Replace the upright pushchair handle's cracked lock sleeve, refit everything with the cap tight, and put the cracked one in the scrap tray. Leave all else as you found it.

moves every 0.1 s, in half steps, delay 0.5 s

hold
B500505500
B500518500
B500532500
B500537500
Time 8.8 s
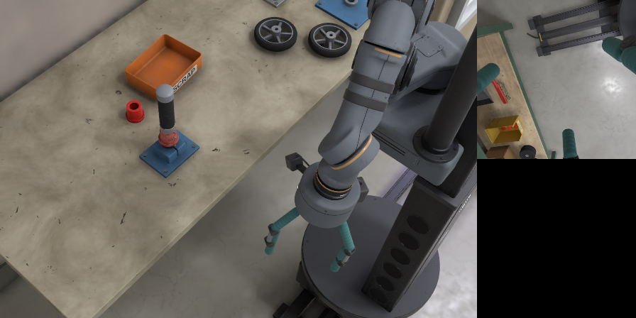C556 R543772386489599496521506597128e569662431

B500530500
B500514500
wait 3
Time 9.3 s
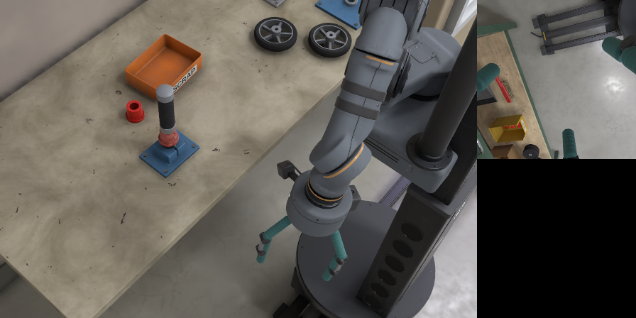C556 R537772380489599496521506597128e564662426

hold
hold
hold
R494490509499514498460
R487480519496532498460
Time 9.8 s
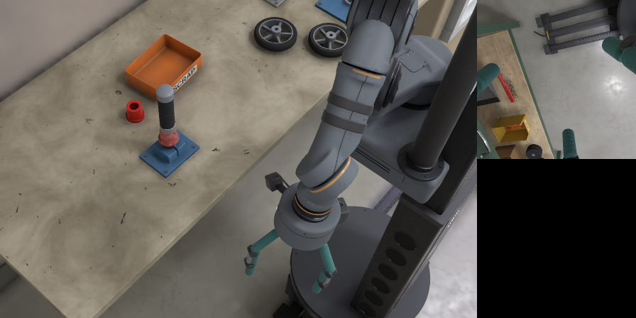C556 R533772376489599496521506597128e559662420

R474472536493556498460
R466468552494574495460
R462468557494586495460
R461472558494592495460
R462476557492592496467
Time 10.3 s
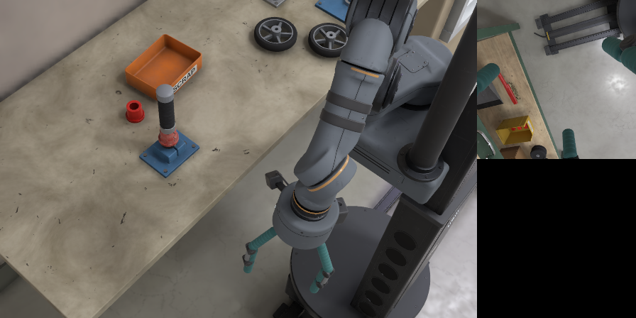C556 R532771376489599496529507596126e559662421

R464480556492592496500
R466482555494592495500
R465482553494592495500
R465484550494592495500e503496518
R465484550494592495500
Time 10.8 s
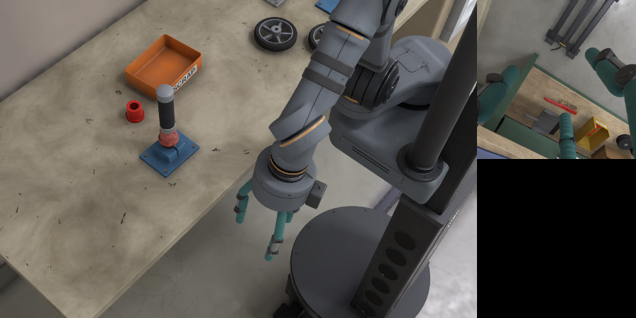C556 R522762392491599497590510542081e558658435

R467484549495592496500
R468486551495592496500
R468488551495592496500
R468488548495592496500
R468488548498592497500
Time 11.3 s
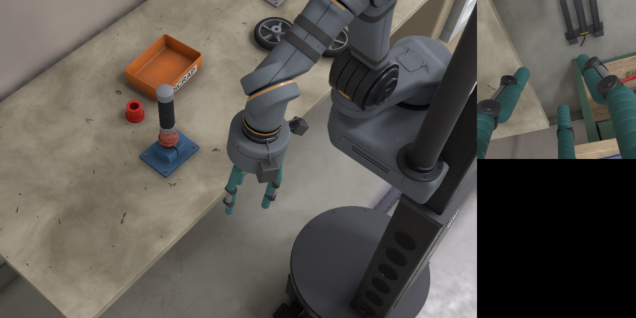C556 R513757406493600497590505457066e558657442

R467488549498592497500
R468490548495592496500
R468490548495592496500
R468490551498594497500
R468490551498594497500
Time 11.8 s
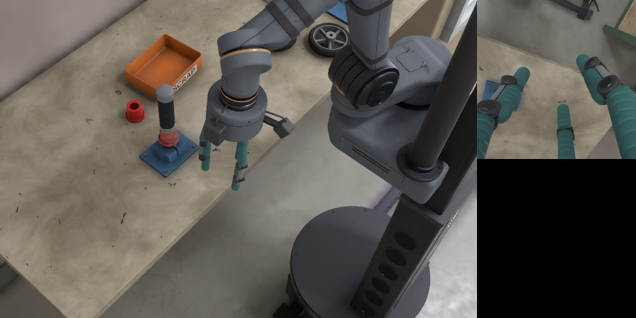C556 R506754418494600497533499406066e557657445

R468492548498592497500
R467492549499592498500
R466494552499592498500
R466494552499592498500
R467496554498592497500
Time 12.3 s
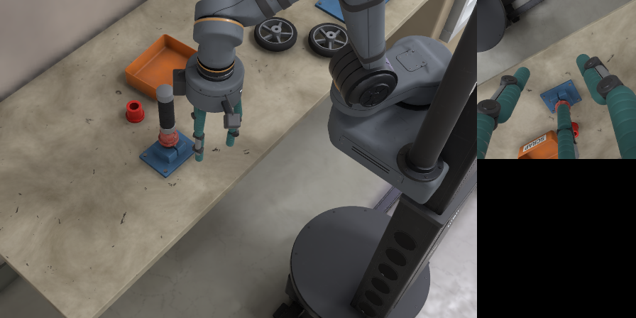C556 R497751432496600498448496415066e553657448

R466496555499592498500
R462498557499592498500
R462498557499594498500
R460502561499594498500
R460508561500592497500
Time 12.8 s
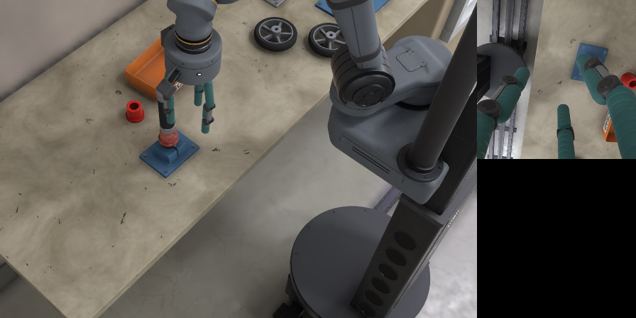C556 R487749447498600499400498494066e545659451

R462518560502586499500
R465526553500578500500
R476528535500560500500
R489526518501540502500
R498514504501518502500
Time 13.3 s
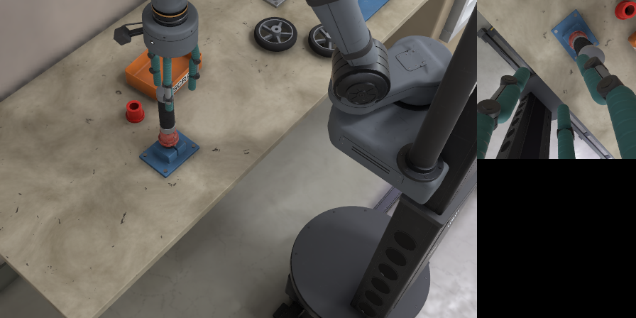C556 R477749463500600499432501573066e534664458

R502504499
hold
hold
R501504502500506500492
R506510501500512500500
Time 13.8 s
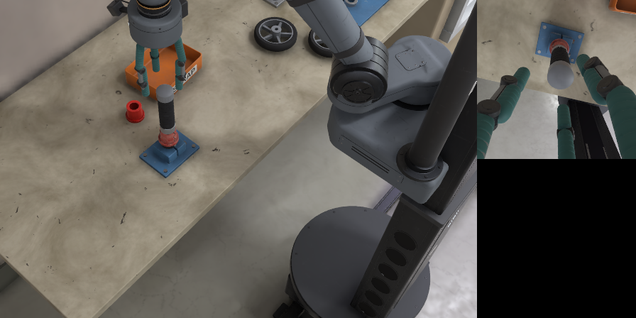C556 R472755471500600499474501597066e527668462

R510516503500520500500e503506490
R510522503500528500500
R506530501500530500500
R503534500500530500500
R500526503500522500500
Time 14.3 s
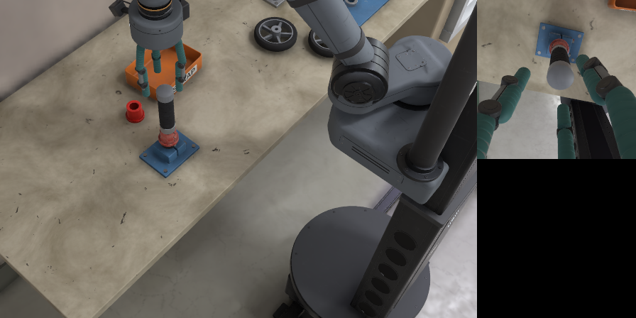C556 R472756471500600500478500598058e528668461

R500514500500512500467
R502506499500506500500
hold
R500502500
hold
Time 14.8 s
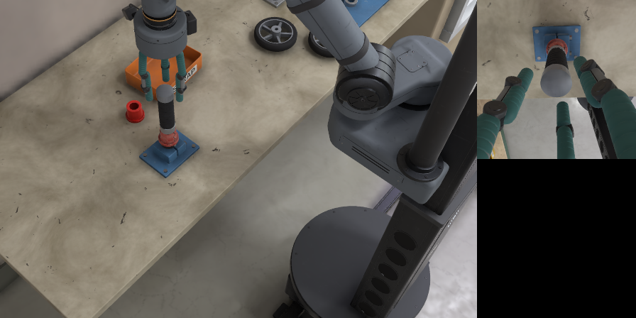C556 R474763472500600499502501600058e527670460

hold
R500500500502454499500
R500500500502408499500
R500500500500390500500
R500500500500390500500
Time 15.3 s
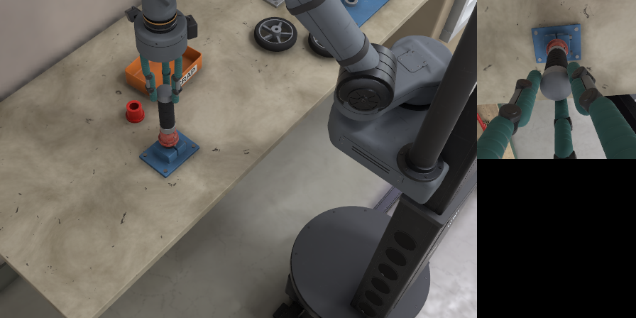C556 R474764472500600499506501600037e527671460

R500500500501388502500
R502500499501388502500
R502500499501388502500
R502500499501388502500
R502500499501388502500
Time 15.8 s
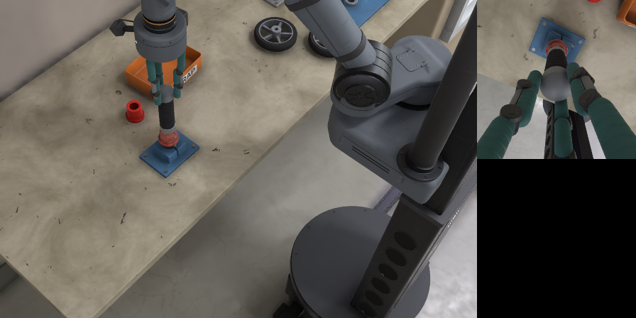C556 R473764472500600500445500583036e526670461

R502500499501390502500
R502500499501388502500
R502500499501388502500
R502500499501388502500
R502500499501390502500
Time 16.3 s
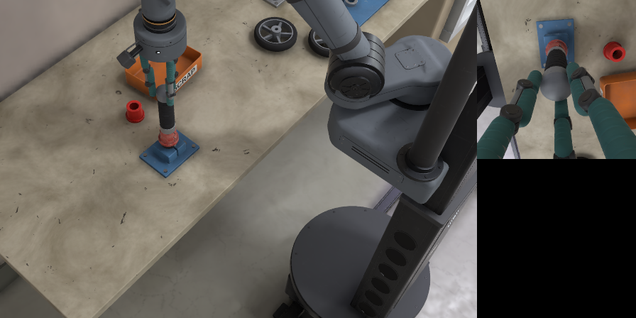C556 R473764472500600500401500483036e526668464

R502500499501390502500
R502500499501388502500e504498505
R502500499501388502500
R502500499501388502500
R502500499501388502500
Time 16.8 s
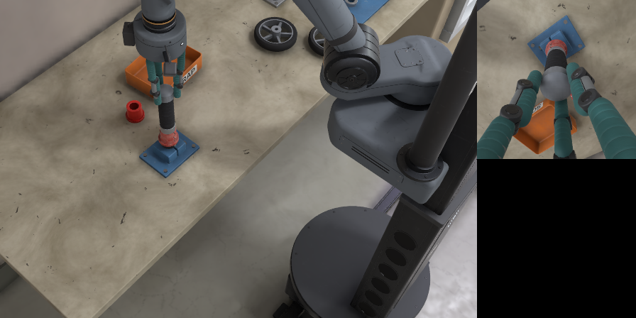C556 R473764472501600500456500410036e526667467

R502500499500390500500
R502500499500390500500
R503500498501396502517
R503500498500436500500
R502500499500486500500
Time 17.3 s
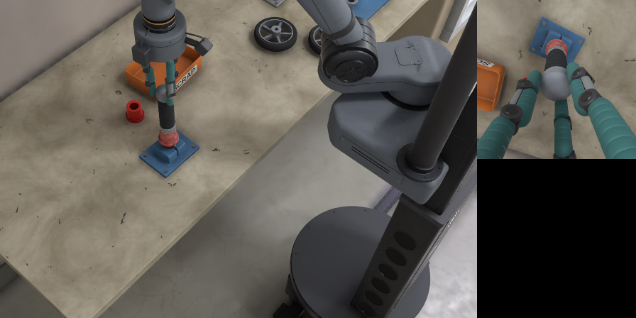C556 R473764472500600500564500423036e526666470

R498500501500544500500
R498500501500588500500
R500498500500608500500e501500482
R500498500500612500500
R499500498500612500500
